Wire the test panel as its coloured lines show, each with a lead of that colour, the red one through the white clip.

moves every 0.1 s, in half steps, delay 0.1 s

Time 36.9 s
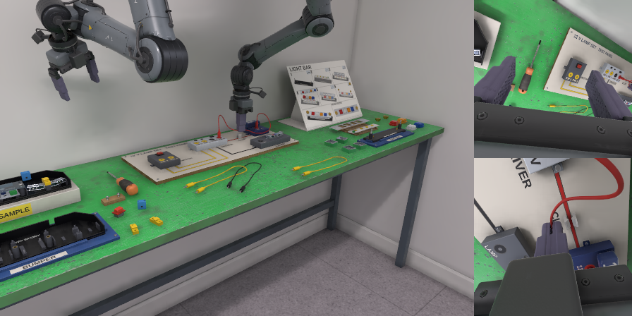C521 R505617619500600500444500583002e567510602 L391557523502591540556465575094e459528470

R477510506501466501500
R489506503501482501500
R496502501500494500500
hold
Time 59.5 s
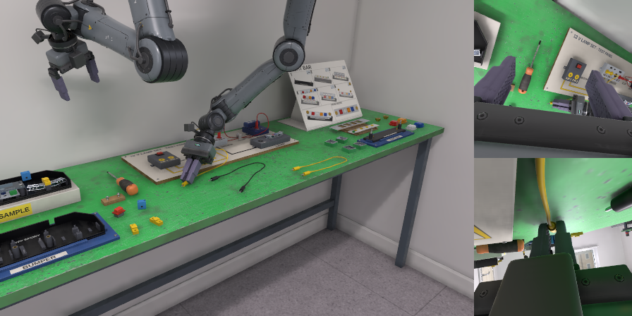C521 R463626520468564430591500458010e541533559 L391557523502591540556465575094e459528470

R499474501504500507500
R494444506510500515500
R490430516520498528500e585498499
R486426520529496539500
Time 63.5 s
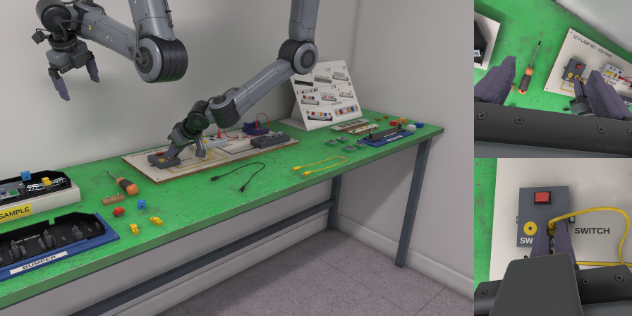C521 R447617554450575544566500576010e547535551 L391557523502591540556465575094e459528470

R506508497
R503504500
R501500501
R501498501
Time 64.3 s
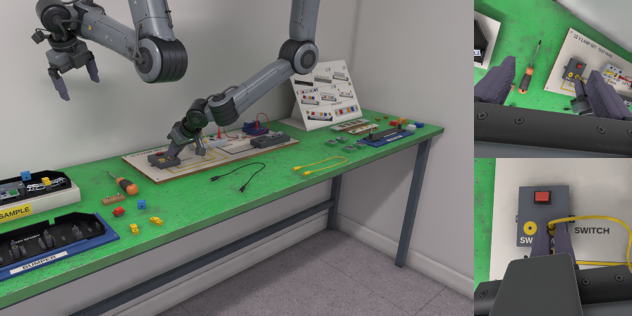C521 R447617554451577541565500576010e547535552 L391557523502591540556465575094e459528470

hold
hold
hold
hold
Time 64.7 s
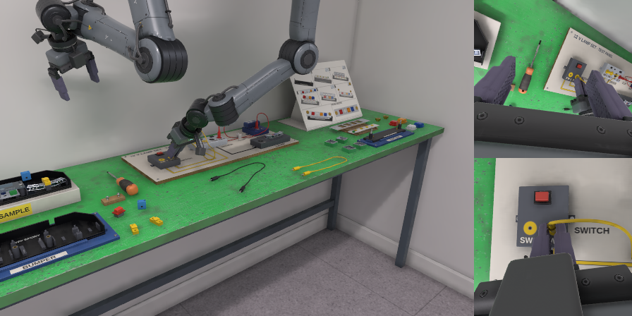C521 R447617554451577541565500576010e547535552 L391557522502591540556465575094e459528470

hold
R500498500501500501513
hold
hold
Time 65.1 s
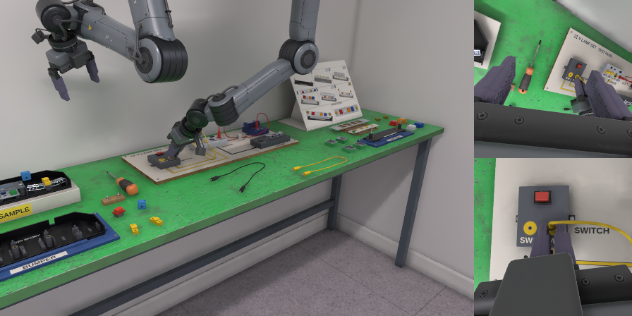C521 R447617554451577542565500576010e547535552 L391557523502591540556465575094e459528470

hold
hold
hold
R506496497
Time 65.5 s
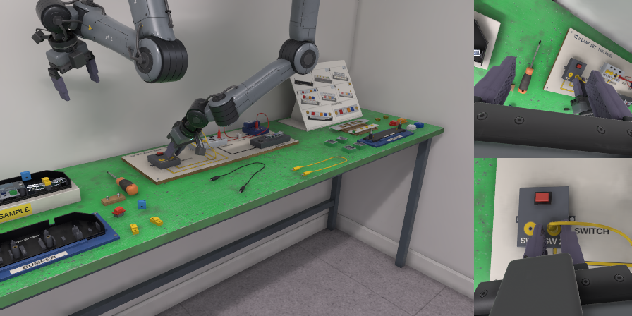C521 R447617554451576542565500576023e547535552 L391557523503591540556465575094e459528470

R520480486
R535460473497502500500
R545440463490508507500e552496506
R546430464480512517500e569492512
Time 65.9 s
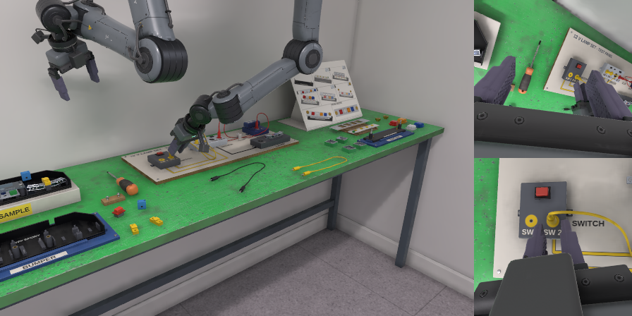C521 R451612551451577541565501576023e552535552 L391557523503591540556465575094e459528470

R541434475469518526500e581488515
R532446484459522530500e584482517
R525460488454524530500e581478517
R525472488451524527531e575474517
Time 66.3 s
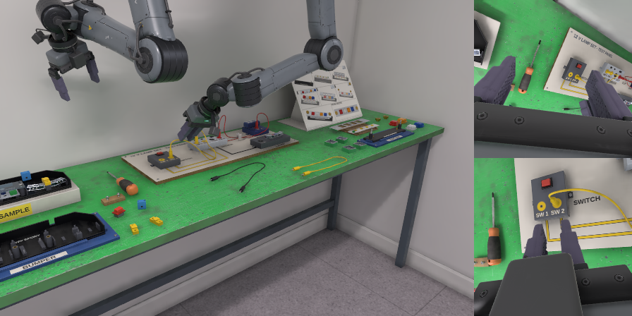C521 R460598545443576531572528564023e568532555 L391557523503591540556465575094e459528470

R527484487448522522500e568472519
R527492487445520519500e560472522
R527498487445520516500e551472522
R528500486445520511500e544474521
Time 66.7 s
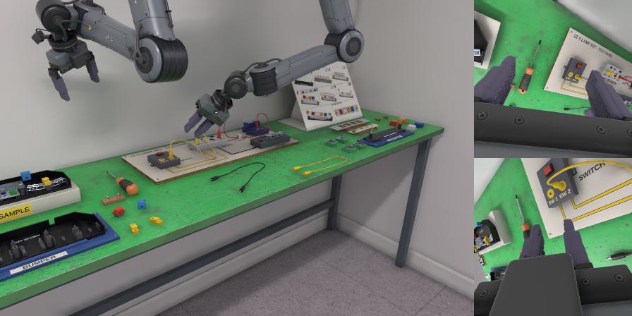C521 R466594542433573513572561533037e584526559 L391557523503591540556465575094e459528470

R530504487442520505500e536476521
R528508488442520502500e529478522
R528510488443518498500
R530512487442518494500
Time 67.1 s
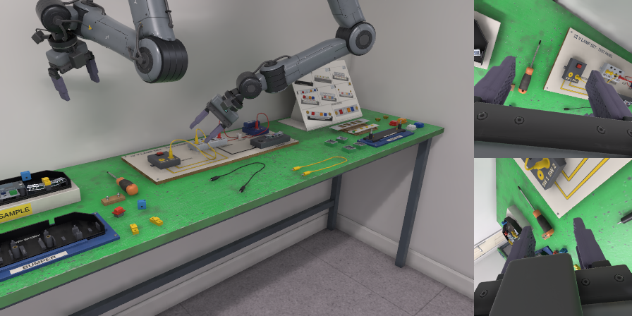C521 R472595539429570493571570492054e592521563 L391557523503591540556465575094e459528470

R530516487442518488500
R531520485443516484500
R530526487446516481500
R530532487446516478500e486504517
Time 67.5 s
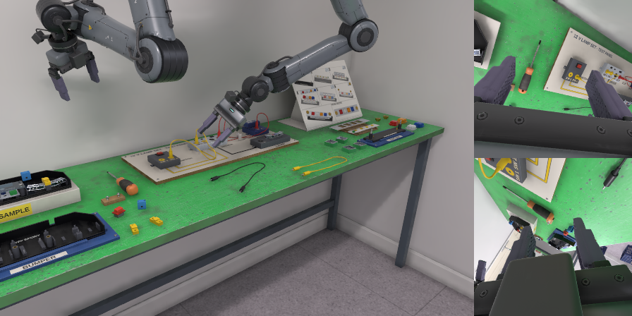C521 R480599536433568469572549451054e594519567 L391557523503591540556465575094e459528470

R531542485447514474500
R530550490452514469500
R525552491460512472500e466522492
R518548493473508479500e469522483
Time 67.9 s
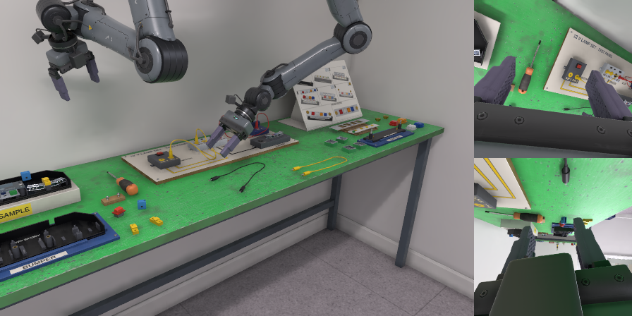C521 R486609533442565451571512431054e588522568 L391557523502591540556465575094e459528470

R511528494486504489500e481514488
R503508497496500496500
hold
R499500501
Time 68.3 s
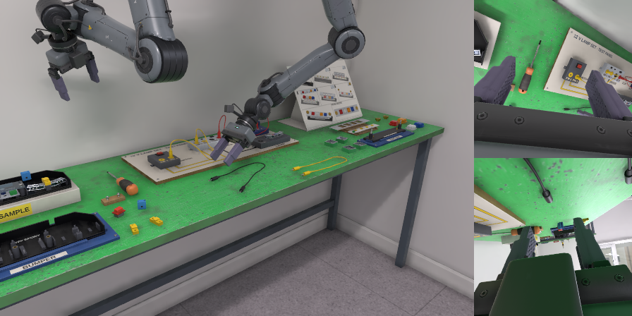C521 R488614532445564446570499429054e585524566 L391557523502591540556465575094e459528470

hold
R500500500500500500481
R497510497
R490524493500496500500e479516479
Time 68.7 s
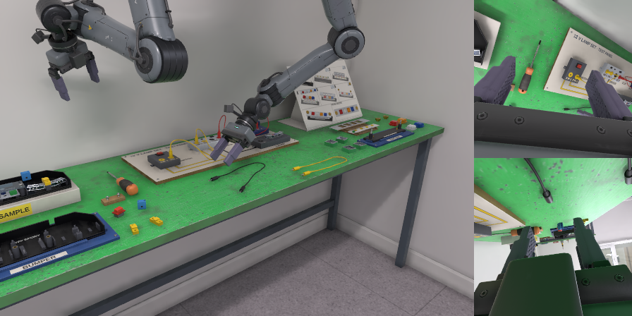C521 R488615532446564446570499429054e585524566 L391557523503591540556465575094e459528470

R486536489e467522468
R484542485501496499500e463522469
R489538489503496500500e466520472
R491532494e471516472
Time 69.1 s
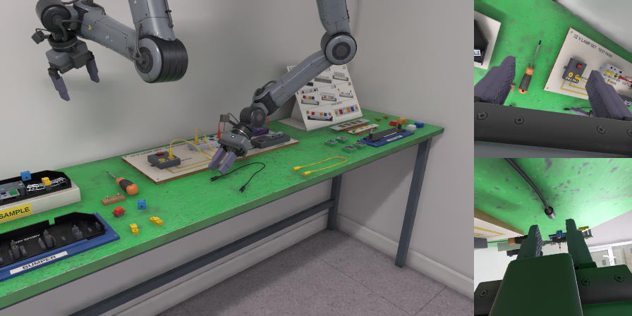C521 R485623530447564445572500431035e577529560 L391557523502591540556465575094e459528470

R499524496e480510480
R500514497500500500466
R500508500
hold
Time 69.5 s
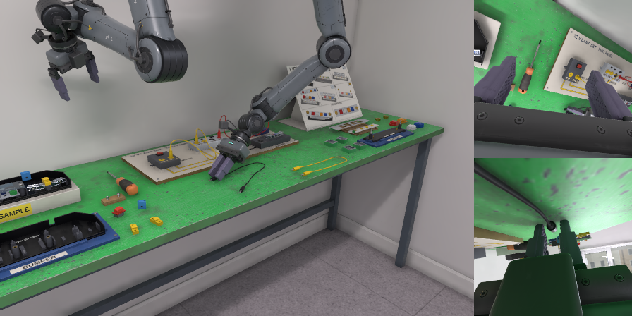C521 R485626528447564444573500431014e574530557 L391557523502591540556465575094e459528470

R496504504501500499500
hold
R496484510506500503500
R495454517513498510500
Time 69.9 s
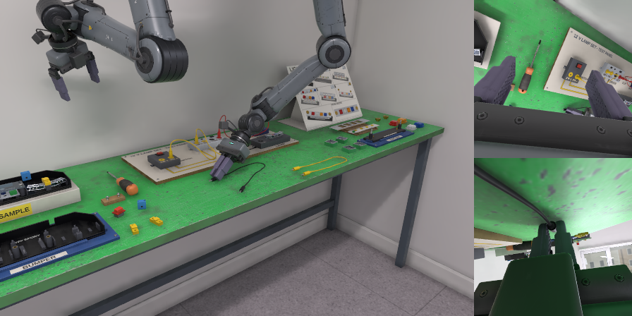C521 R484626529448564444573500432011e574530557 L391557523503591540556465575094e459528470

R497428525521496518500
R495414540533494526500
R492422554544492529500
R489442562550490529500
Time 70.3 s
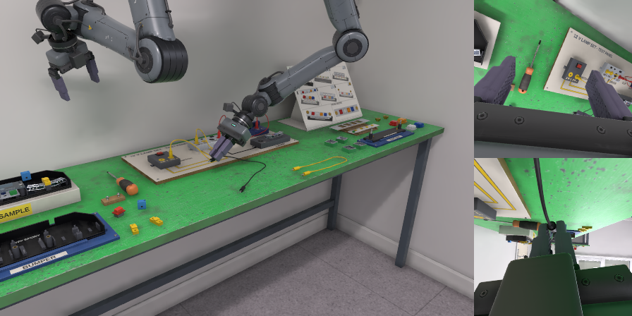C521 R483610536440566456574525437011e586525557 L391557523503591540556465575094e459528470

R490464568555490526500
R491478572558490520500
R492486571560488516500e521484510
R494492572561486512500
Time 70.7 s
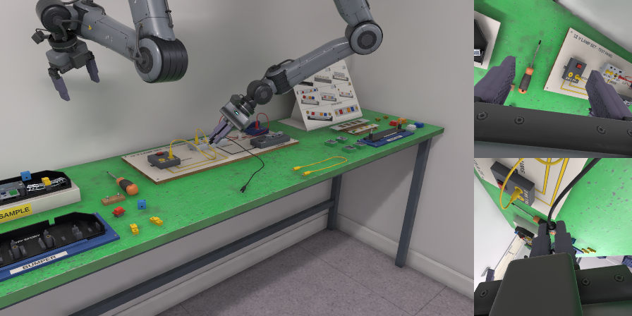C521 R481603551431569480571560462011e596519558 L391557523503591540556465575094e459528470

R495494574562486505500
R494492572561486498500
R494492572559486494500
R497492575561486489500
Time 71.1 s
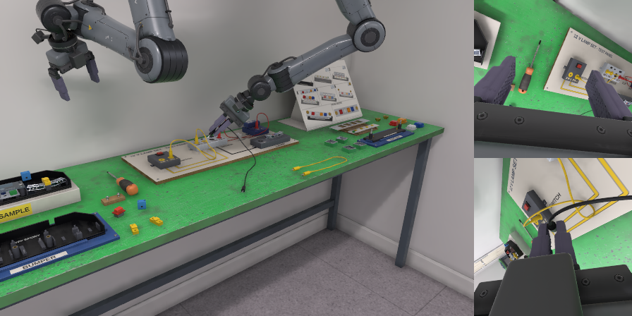C521 R480601568430572505572570502011e598518560 L391557523503591540556465575094e459528470

R498494574559484482500
R497494572556482477500
R497496575553482471500e475512520
R498500574551482468500e468514524
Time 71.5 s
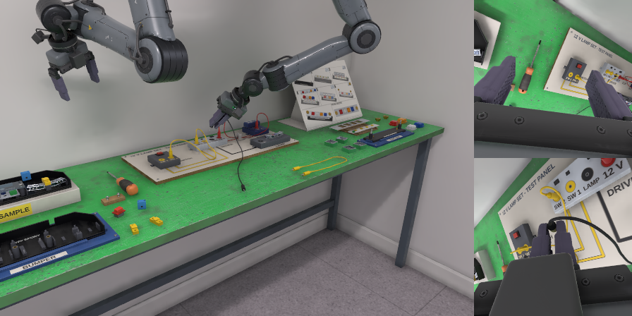C521 R480599584439574528578549539011e595519561 L391557523502591540556465575094e459528470

R498512571546482464500
R497528564539482463500
R494542550531486469500
R493550533521490476500
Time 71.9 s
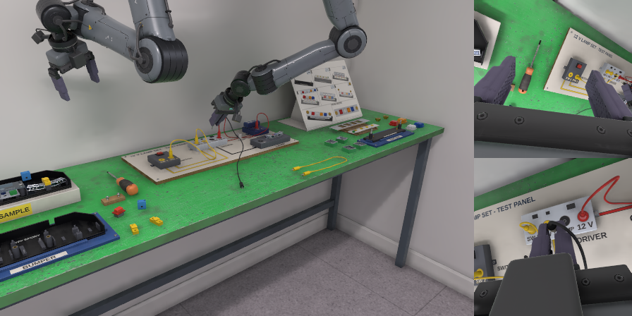C521 R479605600456576547579508561011e583524567 L391557523502591540556465575094e459528470

R496538516511494486500
R497516506
hold
R500500500500500500500
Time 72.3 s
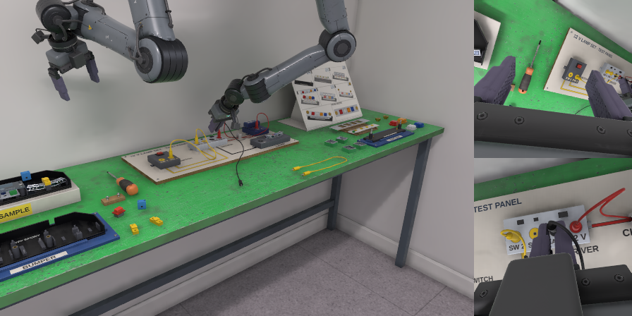C521 R479610603459577550577500563011e579526567 L391557523502591540556465575094e459528470

hold
hold
R500514500
R499526499
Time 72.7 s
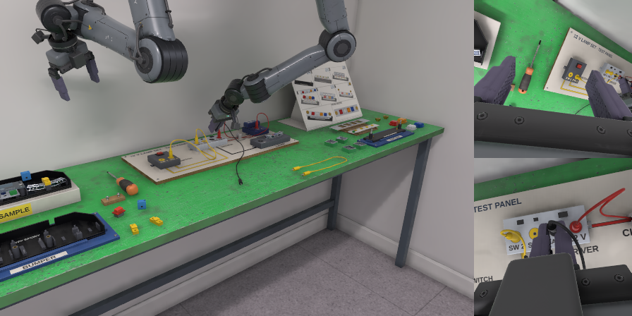C521 R479610603459577550577500563011e579526567 L391557523503591540556465575094e459528470

R499522499
R501516499
R501516499
R500516497
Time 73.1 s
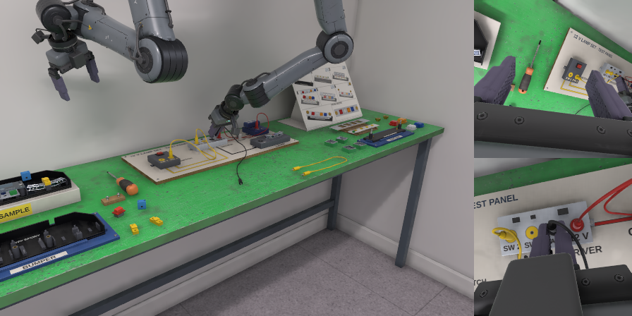C521 R478615603459576550577500563011e577527566 L391557523502591540556465575094e459528470

R503518497
R506520494
R507520493
R507524493
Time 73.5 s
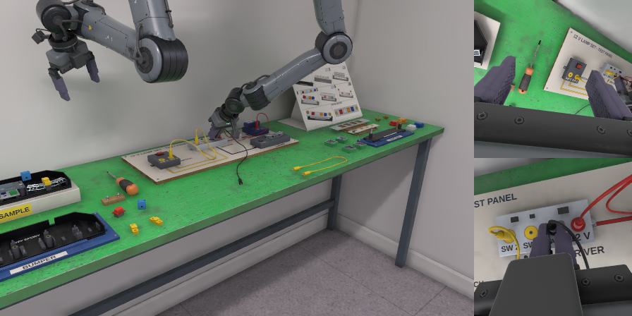C521 R478617602458575551578500563011e576528565 L391557523503591540556465575094e459528470

R508526491
R508526491
R508524491e494500506
hold
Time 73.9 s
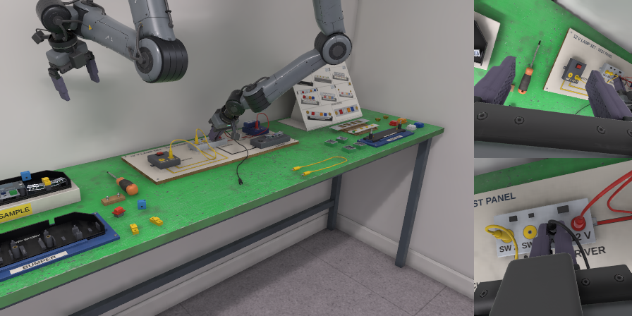C521 R478618602458575552578501563011e575528565 L391557523502591540556465575094e459528470

R506516494
R504508496
R501502499
R501498499
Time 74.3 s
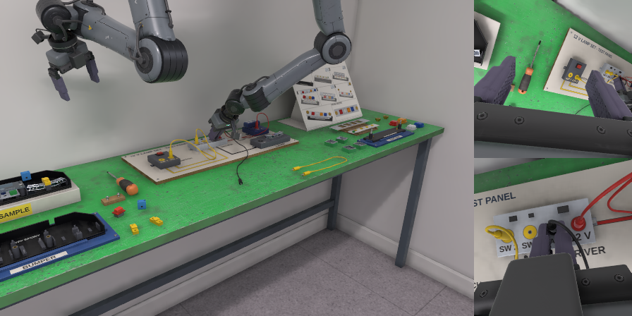C521 R478618603459576551578500563011e575528565 L391557523502591540556465575094e459528470

hold
R501498499
hold
hold
R501498499500500500511
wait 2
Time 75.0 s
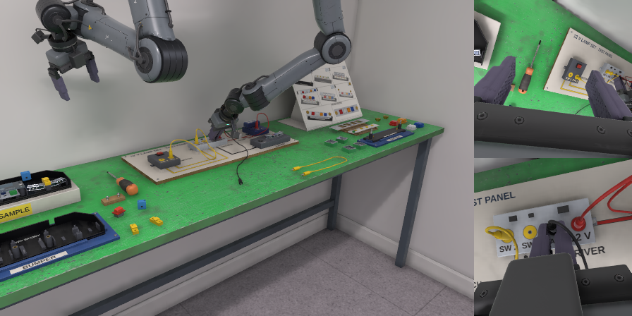C521 R478618603459576550577500563011e575528566 L391557523502591540556465575094e459528470

hold
hold
hold
R507490493
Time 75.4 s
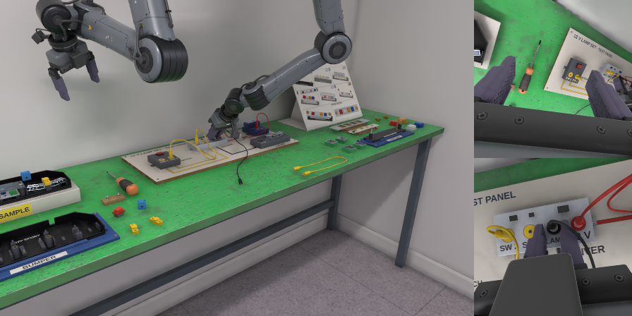C521 R478618602459576550577500563022e575528566 L391557523502591540556465575094e459528470

R520472477
R532454459497500503500
R535438444492498511500
R528432440480496520500e581458506
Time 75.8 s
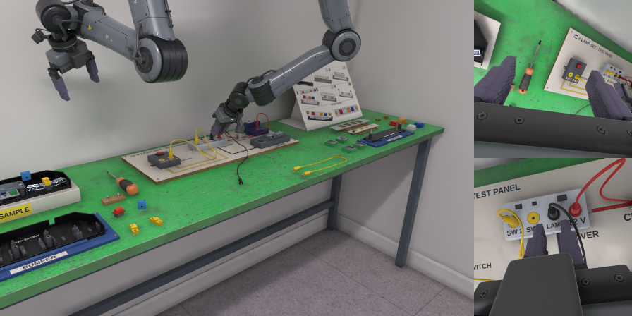C521 R483610596458577548577503563022e582526565 L391557523503591540556465575094e459528470

R518432436466494532500e582446519
R509442436455494535500e572442526
R508458432449492529500e556446529
R508474432447492523532e537456531
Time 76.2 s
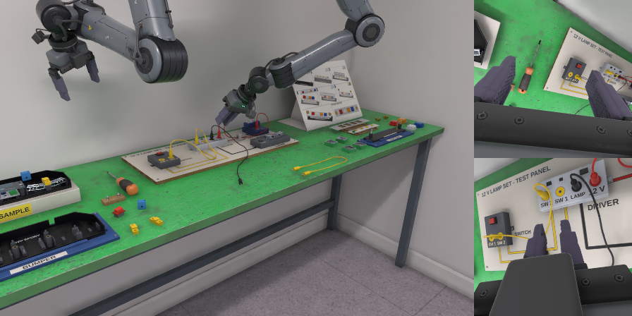C521 R487597581439575526571536561022e599515567 L391557523503591540556465575094e459528470

R512486433442492516500
R515496433441490506500
R515502433441490498500
R515504436440490489500
